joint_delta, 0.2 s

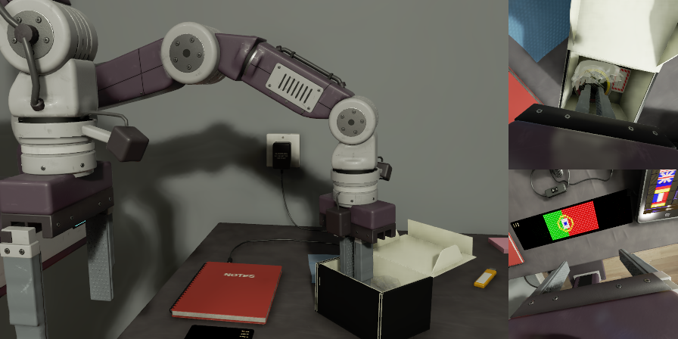R joints -6 4 140 0 37 6, 287 -165 876, 0 0 -100, 0 -100 0, 110. L joints -7 62 57 -3 58 51, 571 138 786, 4 4 -100, 68 -73 0, 14. Torso joints 569. Camera 540 -561 1096, -17 97 -18, 98 18 -1

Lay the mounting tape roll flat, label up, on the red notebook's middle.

R501503496500502499500 L494535444504525502500
